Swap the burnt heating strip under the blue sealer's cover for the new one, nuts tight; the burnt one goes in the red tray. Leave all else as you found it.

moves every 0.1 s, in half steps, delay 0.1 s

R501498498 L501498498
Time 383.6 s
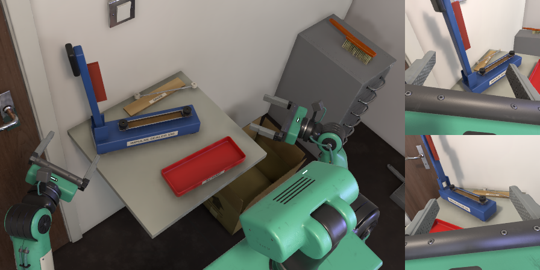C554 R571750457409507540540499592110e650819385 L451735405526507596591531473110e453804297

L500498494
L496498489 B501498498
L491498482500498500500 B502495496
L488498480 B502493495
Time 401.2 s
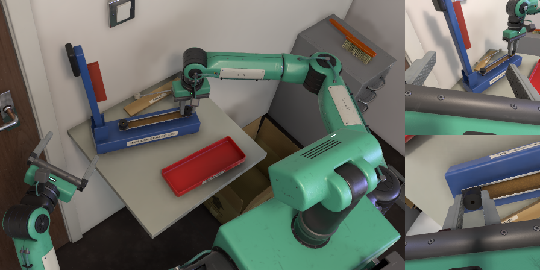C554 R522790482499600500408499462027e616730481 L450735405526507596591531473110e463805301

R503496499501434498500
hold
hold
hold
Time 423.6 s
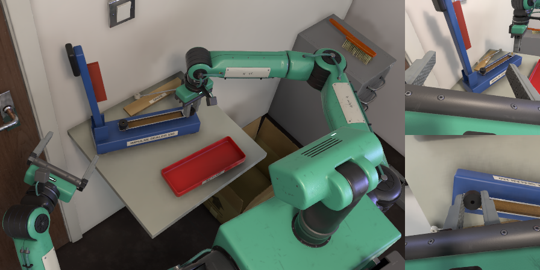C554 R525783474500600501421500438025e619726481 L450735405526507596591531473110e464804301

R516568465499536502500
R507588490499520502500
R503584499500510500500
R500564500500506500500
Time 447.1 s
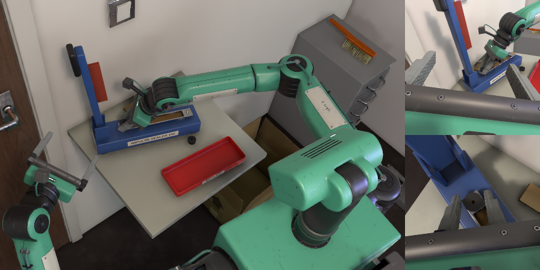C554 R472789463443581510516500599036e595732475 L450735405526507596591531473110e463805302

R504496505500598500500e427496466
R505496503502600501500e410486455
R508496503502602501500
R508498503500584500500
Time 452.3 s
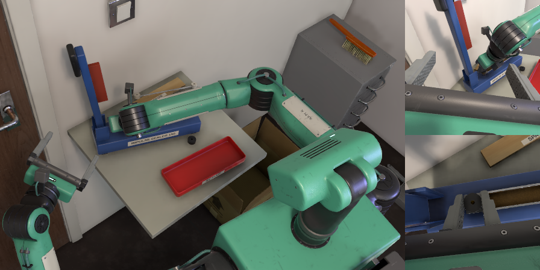C554 R473788465476581553591499542026e574733464 L450736405526507596591531473110e463805302

R501500496500414500500e570494539
R501500496498414499500
R503500495498414499500
R503500495498416499500e546500518
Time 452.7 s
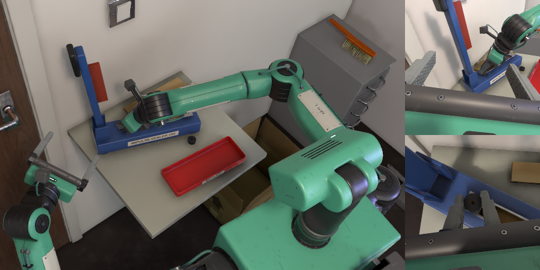C554 R472788464448581528547500588026e590732473 L450735405526507596591531473110e463805302

R503500495500422500500
R505500496500426500500
R505500496500426500500
R505500496500424500500
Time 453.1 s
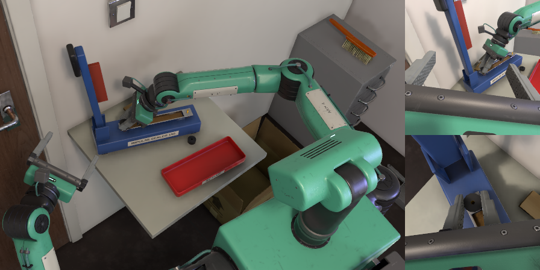C554 R472788463442581493488500599026e597734476 L450736405526507596591531473110e463805302

R507500497501420498500
R507500497501416498500
R507500497500414500500
R508498498498422499510
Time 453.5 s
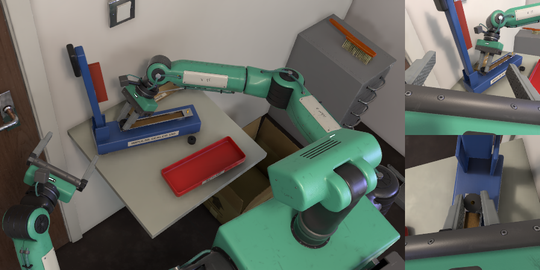C554 R472788462456581461433500574026e589741472 L450735405526507596591531474110e463805302

hold
R501498498500506500500
R502498501502552501500
R499498504502584501500
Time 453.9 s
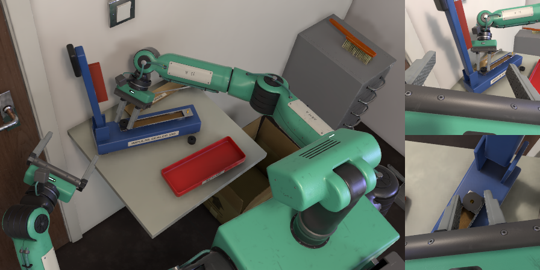C554 R473789462470581449414501551036e580742467 L450736405526507596591531473110e463805302

R501498503499588502500e568470535
R499496502499582502500
R501498503500578500500
R501500503500574500500
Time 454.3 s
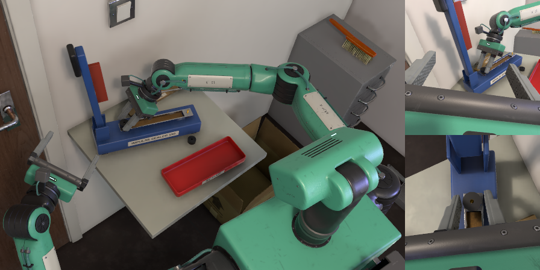C554 R472788463446581477461500592036e595736475 L450735405526507596591531473110e464804302

R502498504500572500500e494472498 Le498500503
R503498502500576500500e486526493
R504496505500584500500e473544487
R503496507501592503500
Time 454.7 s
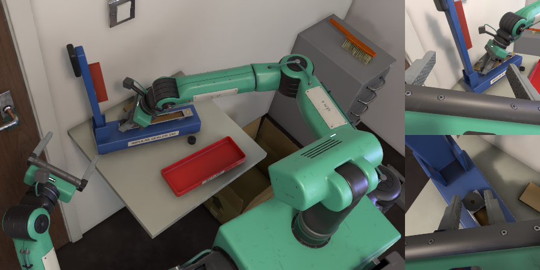C554 R472789463443581510516500599036e595731475 L450735405526507596591531473110e464804302

R504498505502598501500e428496467
R505498503500602500500
R506496502500602500500e405496444
R507496500500582500500
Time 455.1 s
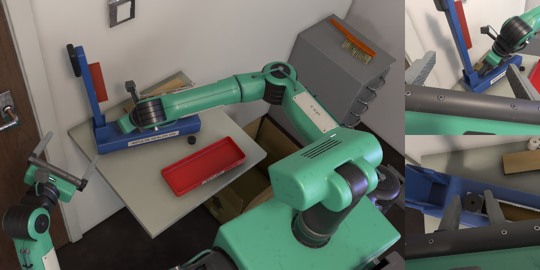C554 R472788464463581545578500563036e581733469 L450736405526507596591531473110e463805302

R507496500501542498500
R507498500501512498500
hold
hold
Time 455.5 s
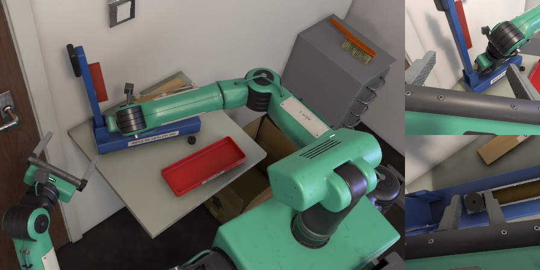C554 R473788464483581556595500530036e571733462 L450736405526507596591531473110e463805302

R501500498500494500485
R501500498499484502500
R502500501499456502500
R498500499500428500500
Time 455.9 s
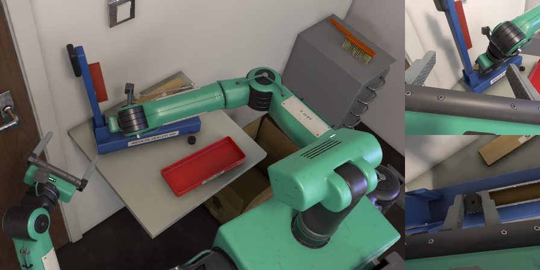C554 R473788464480581555594500535027e573733463 L450735405526507596591531473110e463805302

R499500497500416500500
R499500497500412500500
R501500496501412498490
R502500497501414498500
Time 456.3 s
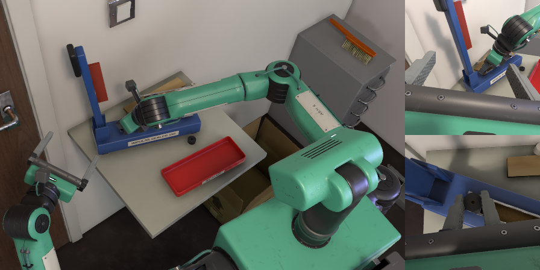C554 R472788464451581533557501582026e588733472 L450735405526507596591531473110e463805302

R503500495501420498500e532492514
R503500495500424500500
R503500495500424500500
R505500496500424500500
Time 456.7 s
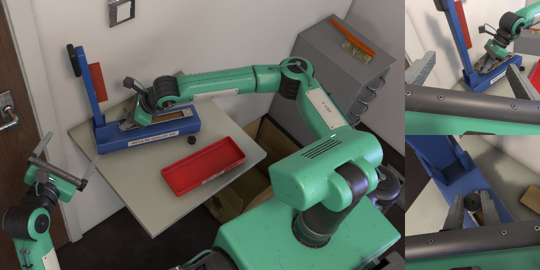C554 R472788463441581499498500600026e597733476 L450736405526507596591531473110e463805302

R505500496500424500500
R505500496500418500500
R505500496500414500500
R507500497500414500500
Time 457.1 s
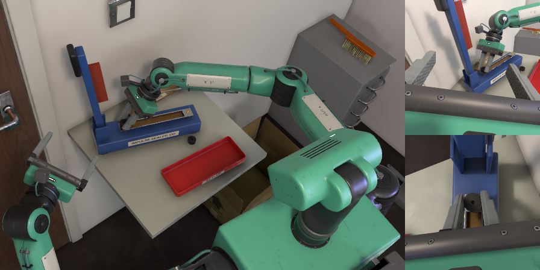C554 R472788462452581466442500581026e592741473 L450735405526507596591531474110e463805302

R506498499500434500510
R504498501500474500500
R502500501500520500500
R501500503502564501500
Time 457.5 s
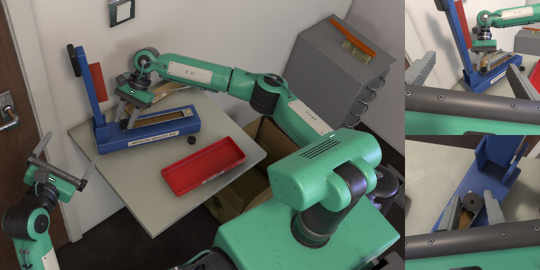C554 R473788462472581448412500548036e579741467 L450736405526507596591531473110e463805302

R501498503502588501500
R502496501500586500500e563460532
R499496502499580502500
R498498503499576502500
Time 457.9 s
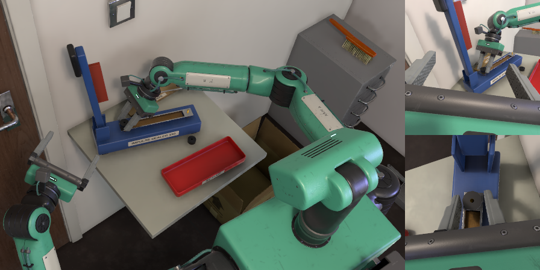C554 R473789462449581472451500587036e594738474 L450735405526507596591531473110e463805302

R501498503500574500500
R504498505500574500500e491486496 Le499500502
R503498502500580500500e484540492
R504500505499586502500e465546484
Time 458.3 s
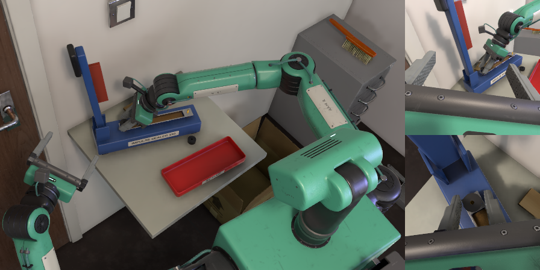C554 R472788463442581504506499600036e596729476 L450735405526507596591531473110e463805302

R503496507499592502500
R504496505500598500500e423492463
R505496503501602498500
R506496502502602501500
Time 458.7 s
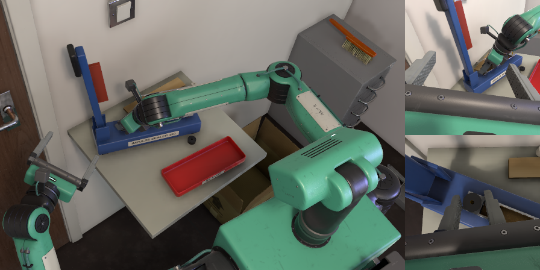C554 R473789464457581539568501573036e585733471 L450735405526507596591531473110e463805302

R507498500502572501500
R507498500501530498500
hold
hold
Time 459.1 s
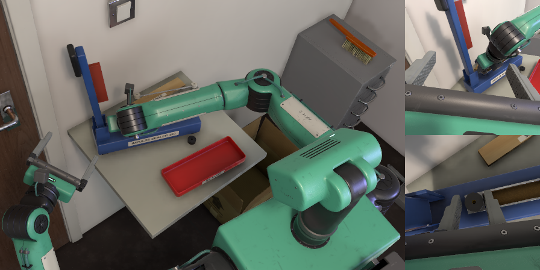C554 R473788464482581556595500530036e571734462 L450736405526507596591531473110e463805302

R501498498500494500485
R501498498500484500500
R501498498500456500500
R499498497498428499500e560488540
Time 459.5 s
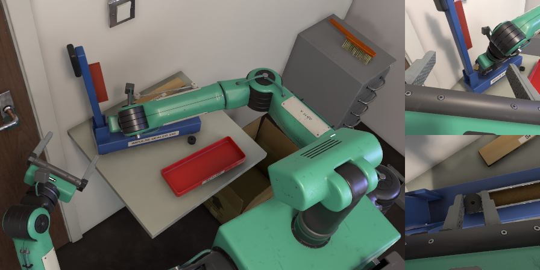C554 R473788464480581555594500535026e573733463 L450735405526507596591531473110e463805302

R501498496498416499500
R501498496500412500500
R501498496500412500490
R502500494500414500500
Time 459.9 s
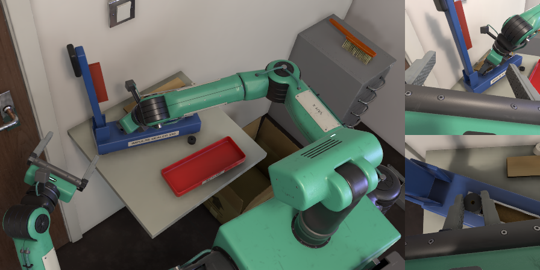C554 R472788464452581533557500582026e588732472 L450735405526507596591531473110e463805302

R503500495500420500500e538492515
R503500495501424498500
R503500495501424498500
R505500496500424500500
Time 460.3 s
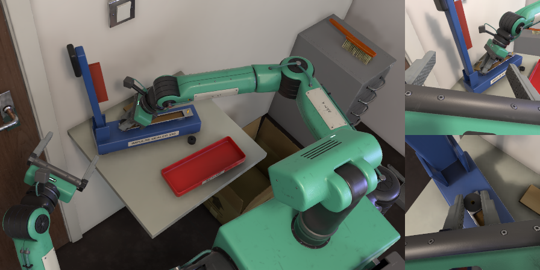C554 R472788463441581499498500600026e596732476 L450736405526507596591531473110e463805302

R505498496500424500500
R505498496500420500500
R507498497500414500500
R507498497500414500500
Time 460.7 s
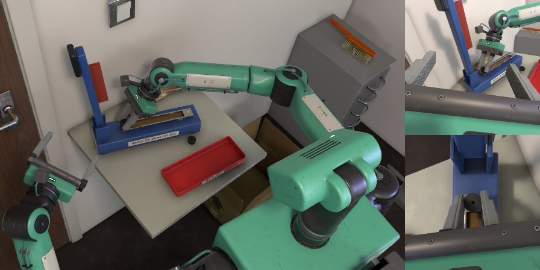C554 R472788462452581466442500582026e592740473 L450736405526507596591531473110e463805302

R506498499499434502510
R504498501499474502500
R502498501502520501500
R501498503503564499500
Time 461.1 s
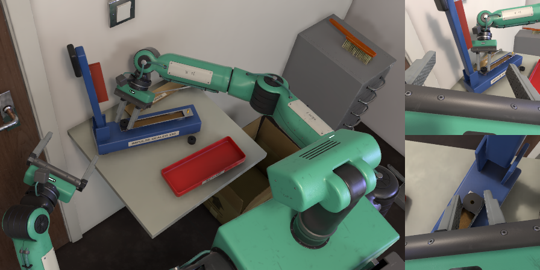C554 R473788462472581448412500548036e580742467 L450736405526507596591531473110e463805302

R501498503500588500500
R501498503499586502500e561464531
R499496502499580502500
R499496502500576500500
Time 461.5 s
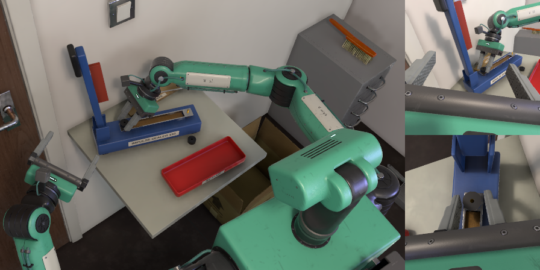C554 R473789462449581472451500587036e594738474 L450735405526507596591531473110e463805302

R501500503500574500500
R504498505500574500500e492488497 Le496500502
R505498503499578502500e479542491
R504500505499586502500e465546484
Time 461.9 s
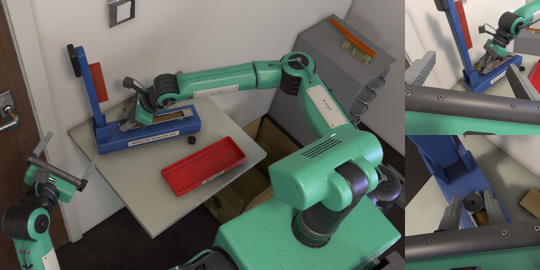C554 R472788463442581504506499600036e596729476 L450736405526507596591531473110e463805302

R503496507500594500500
R504496505500598500500e423492463
R505496503502600501500
R508498503502600501500e403498443
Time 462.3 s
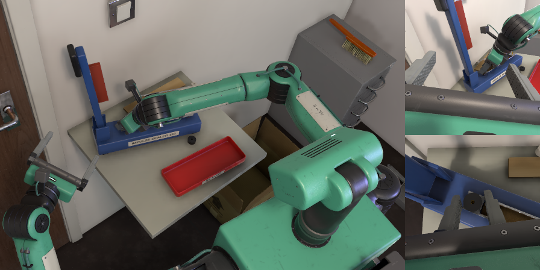C554 R473788464457581539568501573036e585733471 L450735405526507596591531473110e464804301

R507498500500572500500
R504496501501530498500
hold
R506498499500502500500
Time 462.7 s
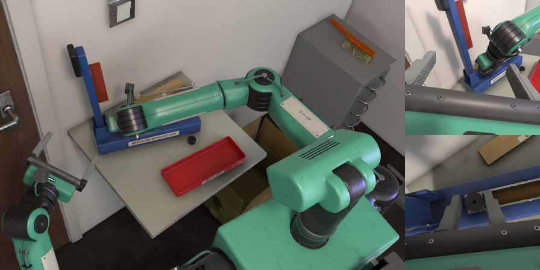C554 R473788464482581556595500530036e572733462 L450736405526507596591531473110e463805302

hold
R501498498500500500485
R503498499500494500500
R503498499500488500500
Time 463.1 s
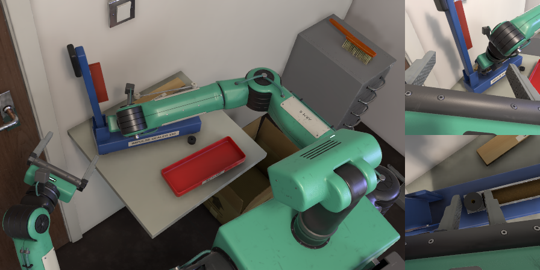C554 R473788464483581556596500529034e571733462 L450735405526507596591531473110e463805302

R499500497500464500500
R499500497498434499500
R499500497498418499491
R499500497500414500500
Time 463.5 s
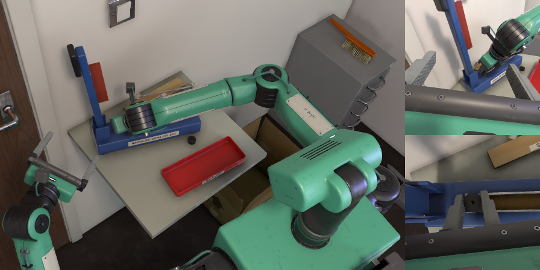C554 R473788464468581549583500555026e579732467 L450735405526507596591531473110e463805302

R501500496500414500500
R501500496498414499500e554500524
R502500494498418499500e539494517
R502500494500422500500
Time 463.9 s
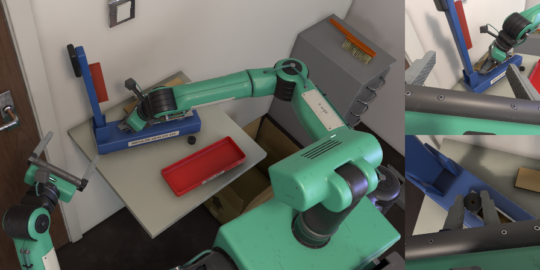C554 R472788463444581518532500595026e593732475 L450735405526507596591531473110e463805302

R503500495500424500500
R503500495500426500500
R503500495500424500500
R503500495500420500500
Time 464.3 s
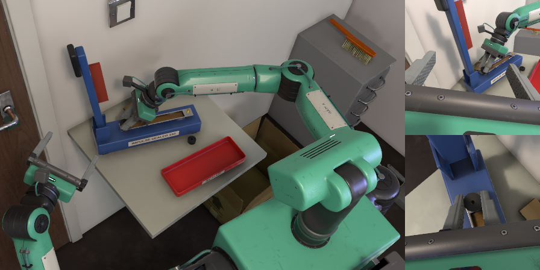C554 R472788462443581484474500597026e597736476 L450736405526507596591531473110e463805302

R505500496500416500500
R505500496500414500500
R505500496500424500510
R504500498499460502500
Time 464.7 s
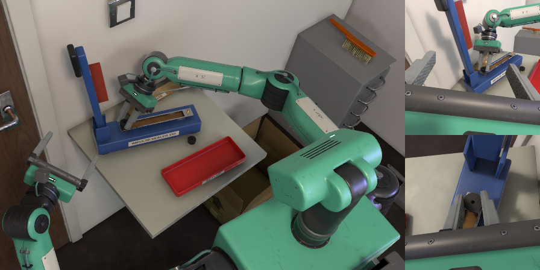C554 R473788462464581454421501562026e585742470 L450735405526507596591531474110e463805302

R501500498499506502500
R502498501500554500500
R502498504501584498500
R501496503500588500500e568462535
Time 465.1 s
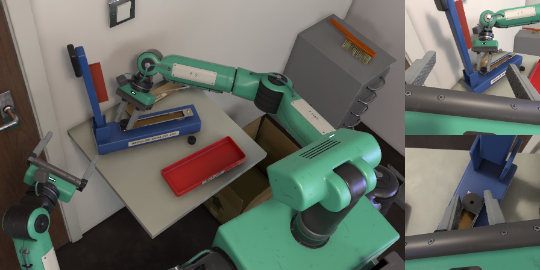C554 R473789462463581454422500563036e585742470 L450736405526507596591531473110e463805302

R499496502501582503500
R501498503500576500500
R501500503500572500500
R501498506500570500500e494474498 Le499498502
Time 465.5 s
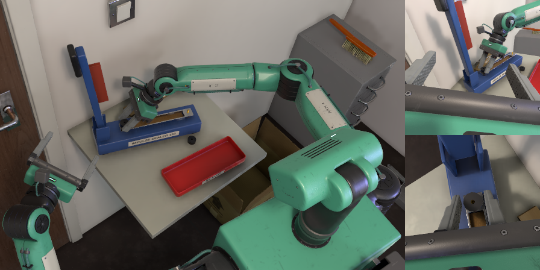C554 R472789462444581485474500597036e596732476 L450735404526507596591531474110e463805301

R503498502500574500500e487524494 Le499498502
R504498505499584502500e474548488
R503496507499590502500
R502496504500596500500e430494468
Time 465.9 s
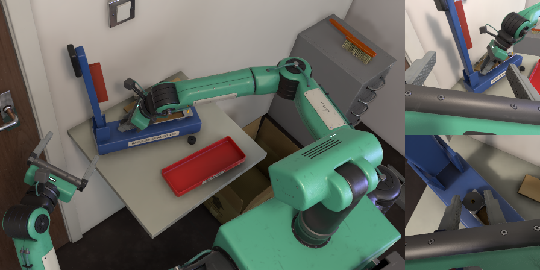C554 R473789463444581518531500595036e594733475 L450736405526507596591531473110e463805301

R505498503500600500500
R508496503502602501500
R508496503501586498500e416498446
R506498499501548498500e454498467
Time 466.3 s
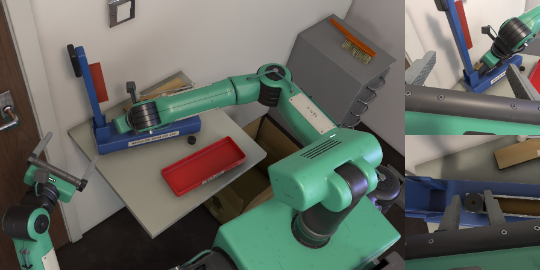C554 R473788464471581551587501549036e577733466 L450736405526507596591531473110e463805301

hold
hold
hold
R503496499500494500485
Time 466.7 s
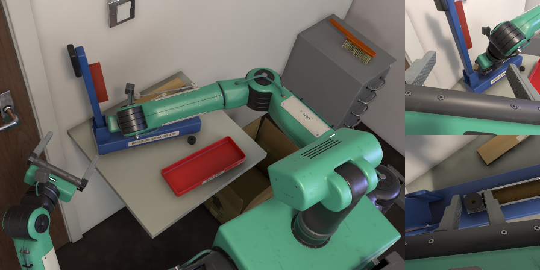C554 R473788464482581556595500530036e571733462 L450735405526507596591531473110e463804302

R503496499500484500500
R500498500500456500500
R498498499500428500500
R499498497500416500500
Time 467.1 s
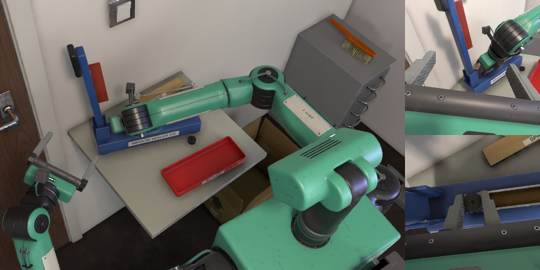C554 R473788464473581552589500545026e576732466 L450736405526507596591531473110e463804301

R499498497501414498490
R502498497501412498500
R502498497501414498500
R503500495501420498500e536492514
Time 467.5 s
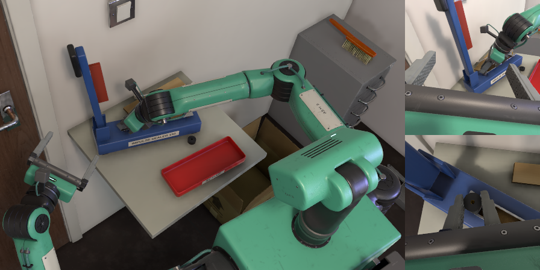C554 R472788463447581524542501591026e592733474 L450735405526507596591531473110e463804301

R503498495500424500500
R505498496500424500500
R505498496500424500500
R505498496500424500500
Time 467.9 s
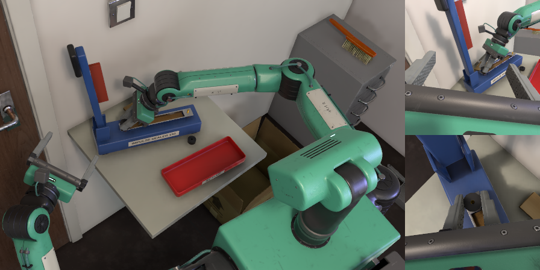C554 R472788462442581490483501599026e597734476 L450736405526507596591531473110e463805301

R505496496500418500500
R507494497500414500500
R507492497500414500500
R506492499499432502500
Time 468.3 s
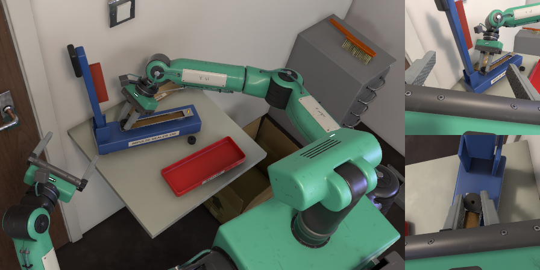C554 R473788462459581458429501570026e588741472 L450736405526507596591531473110e463805301

R504490501499466502500
hold
hold
hold
